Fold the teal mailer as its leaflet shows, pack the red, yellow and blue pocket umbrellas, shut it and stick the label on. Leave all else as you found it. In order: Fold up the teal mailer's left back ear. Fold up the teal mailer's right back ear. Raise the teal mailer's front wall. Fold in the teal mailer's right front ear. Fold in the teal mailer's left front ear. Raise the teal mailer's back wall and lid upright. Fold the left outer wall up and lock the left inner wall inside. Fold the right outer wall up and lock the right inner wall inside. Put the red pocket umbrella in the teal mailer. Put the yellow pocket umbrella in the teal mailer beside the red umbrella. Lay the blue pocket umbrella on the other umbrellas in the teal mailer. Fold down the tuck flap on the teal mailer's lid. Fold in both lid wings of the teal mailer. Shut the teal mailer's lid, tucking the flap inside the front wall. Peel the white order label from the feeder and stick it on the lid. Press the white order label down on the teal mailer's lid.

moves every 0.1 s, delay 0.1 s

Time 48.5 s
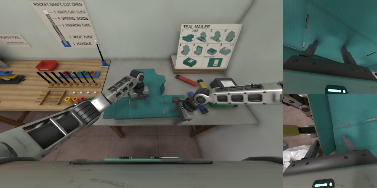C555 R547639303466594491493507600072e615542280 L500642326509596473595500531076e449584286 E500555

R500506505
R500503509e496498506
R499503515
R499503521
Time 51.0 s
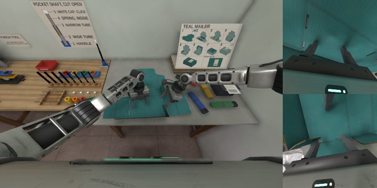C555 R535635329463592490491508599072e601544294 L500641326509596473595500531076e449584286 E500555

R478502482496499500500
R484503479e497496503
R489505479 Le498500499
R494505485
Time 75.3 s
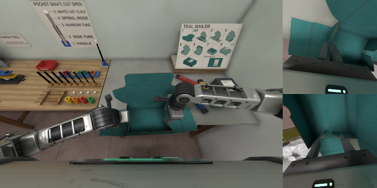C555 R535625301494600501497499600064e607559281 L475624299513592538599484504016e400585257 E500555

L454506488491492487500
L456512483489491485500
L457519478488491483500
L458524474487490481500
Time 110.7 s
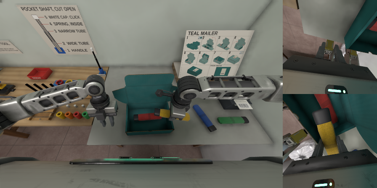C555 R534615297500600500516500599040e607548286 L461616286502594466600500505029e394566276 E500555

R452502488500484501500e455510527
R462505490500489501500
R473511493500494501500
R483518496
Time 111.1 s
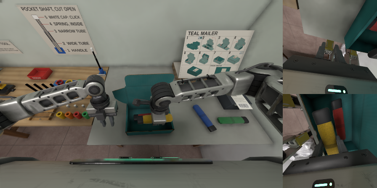C555 R515617292500600500494500600040e588553299 L461616286502594466600500505029e394566276 E500555

R491528498
R497535499500500500500
R499538499
R500536500
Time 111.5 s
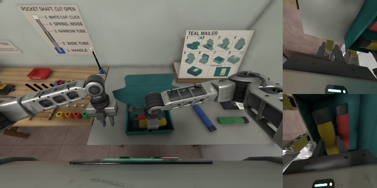C555 R511631291500600500493500600040e582560298 L461616286502594466600500505029e394566276 E500555

R500527500
R500517500500500500510
R500508500
hold
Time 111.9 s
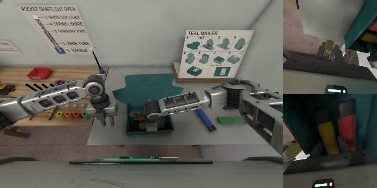C555 R511641291500600500493500600050e580566296 L461616286502594466600500505029e394566276 E500555

hold
hold
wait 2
R500486501
R500472501
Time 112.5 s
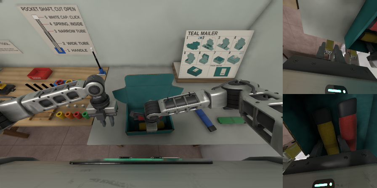C555 R511641291500600500493500600050e580566296 L461616286502594466600500505029e394566276 E500555

R501462500e504481509
R502459500
R508463501500502500500
R515472502500505500518
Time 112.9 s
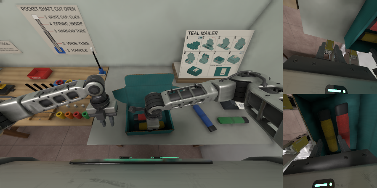C555 R512626292500600500493500600050e582559299 L461616286502594466600500505029e394566276 E500555

R524482504500509500500
R534491506500513500500
R546499507500519500500
R554504508500524500500
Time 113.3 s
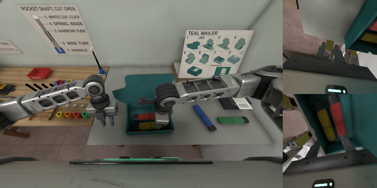C555 R522617293500600500506500600068e594553295 L461616286502594466600500505029e394566276 E500555

R559505508499528500500
R562505509500531499500
R562505509500532499500e538480454
R562505510500532500500
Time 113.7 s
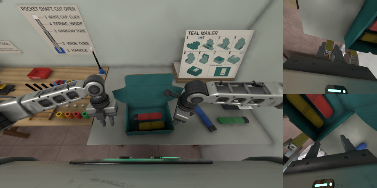C555 R547619297500600500547500589068e615548277 L461616286502594466600500505029e394566276 E500555

R562505510500531500500
R562505509500529500500
R559504508500526500500
R554504508500523499500
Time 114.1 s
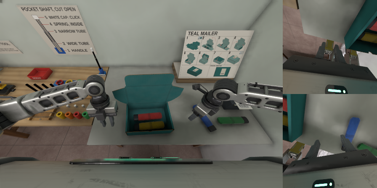C555 R575621301499600500582500557068e626540258 L461617286502594466600500505029e394566276 E500555

R543503507500517499500
R531502505500511500500
R517501502500505500500
hold
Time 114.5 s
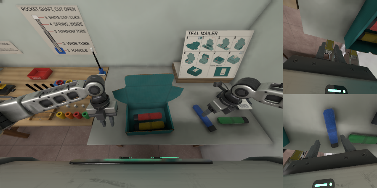C555 R594623304500600500594500533068e629536249 L461617286502594466600500505029e394566276 E500555

hold
hold
hold
hold
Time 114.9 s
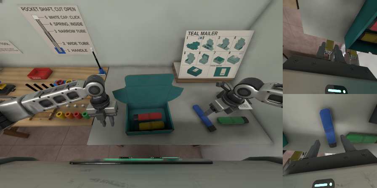C555 R596623304500600500595500532068e629536249 L461617286502594466600500505029e394566276 E500555

R499500500
hold
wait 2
R499508502
R499518503
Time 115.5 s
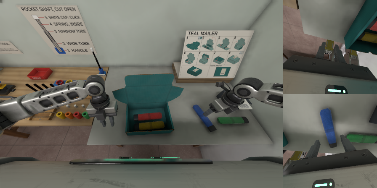C555 R595623304500600500595500532068e629536249 L461617286502594466600500505029e394566276 E500555

R499526503
R499530503
R499529502
R500525501
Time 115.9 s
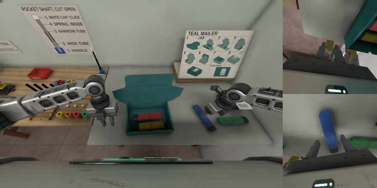C555 R595633305500600500595500533068e627540254 L461617286502594466600500505029e394566276 E500555

R500519501e497504509
R500512500e497503508
R500505501
R500502500500499500500
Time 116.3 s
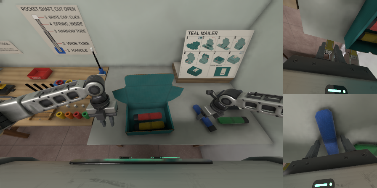C555 R595642306500600500595500532068e626543257 L461616285502594466600500505029e394566276 E500555

hold
R500500500500500500466
hold
hold
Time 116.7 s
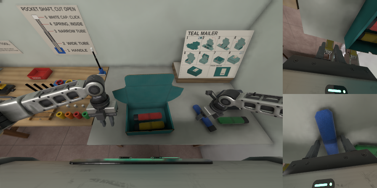C555 R595642306500600500594500533060e626543258 L461616286502594466600500505029e394566276 E500555

hold
R500498500
R500491500500500500492
R500483500
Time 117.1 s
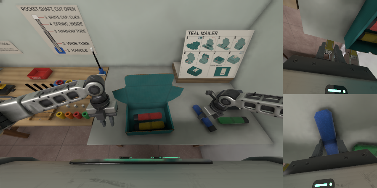C555 R595642306500600500594500533040e626543258 L461616286502594466600500505029e394566276 E500555

R500474500
R500468500
R500470500
R500476500
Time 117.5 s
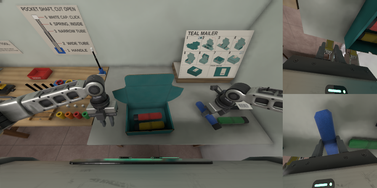C555 R595630306500600500594500533040e628539254 L461616286502594466600500505029e394566276 E500555

R500486500
hold
hold
hold
hold
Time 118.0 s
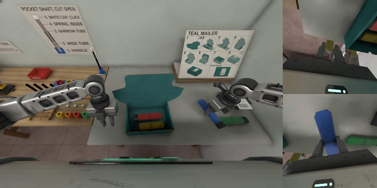C555 R595625306500600500594500533040e628537251 L461616286502594466600500505029e394566276 E500555

R491492499
R481484498500499500500
R472480498500494500500
R465481497500487500500
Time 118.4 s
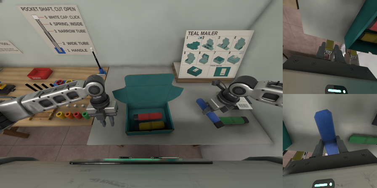C555 R589621305500600500594500535040e628537252 L461616286502594466600500505029e394566276 E500555

R460485497500482500500
R456490496500480500500
R451495496500476500500e487509533
R447499495500472500500
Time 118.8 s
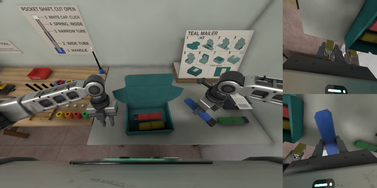C555 R571615304500600500580500559040e626539259 L461616286502594466600500505029e394566276 E500555

R446500495500471500500
R446500495499471501500
R446500495500470501500
R445500495500470500500
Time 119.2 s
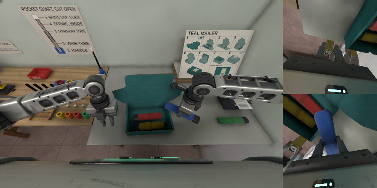C555 R547615301500600500547500588040e616545277 L461616286502594466600500505029e394566276 E500555

R444499495500472500500e455508542
R445499495500474500500
R451501495500478500500
R460503496500484501500
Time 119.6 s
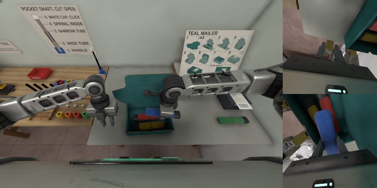C555 R523615299500600500506500600040e597550295 L461616286502594466600500505029e394566276 E500555

R470508497500490501500
R478514498
R487521499500499500500
R494527500
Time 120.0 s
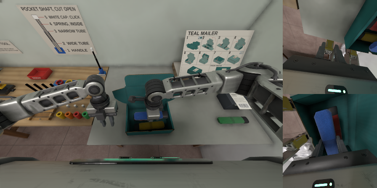C555 R511620298500600500494500600040e583554301 L461616286502594466600500505029e394566276 E500555

R498531500
R500531500
R501524500
R500515500500500500510
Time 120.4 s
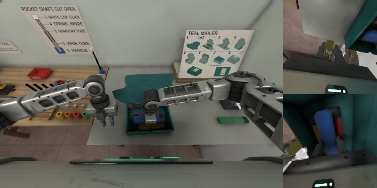C555 R510634298500600500493500600040e580561299 L461616286502594466600500505029e394566276 E500555

R500507500
hold
hold
hold
hold
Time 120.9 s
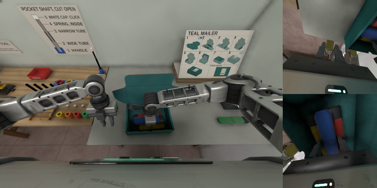C555 R510636298500600500493500600050e579563298 L461616286502594466600500505029e394566276 E500555

R500500500
R500498500 L502498500499499499512
R500487499 L510488499496493495500
R501474497 L520477498491486490500
R505467495e508483505 L528469497486480485500
R509465493500500500490e512481504 L532464498483475481500
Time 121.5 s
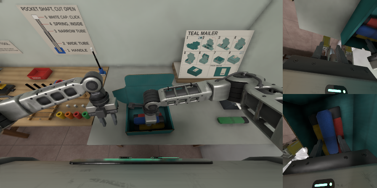C555 R510631297500600500493500600050e581560299 L466611285513591460598493516041e394565276 E500555

R515468489e517483500 L531462500482473480500
R521472486 L526463503482473480500
R528477482496504500500 L518466509483474481500
R532482478490510499500 L507469515484476482500
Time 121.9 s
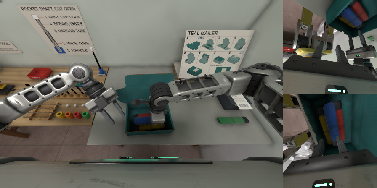C555 R517616293500600500493500600040e588552299 L479595285555569452579476556041e390566270 E500555

R532486477482517499500 L496475520484476482500
R529488478476523498500 L487480525483475481500
R526487482473527498500 L483482531483474480500
R524486487472528498500 L484483536483473480500
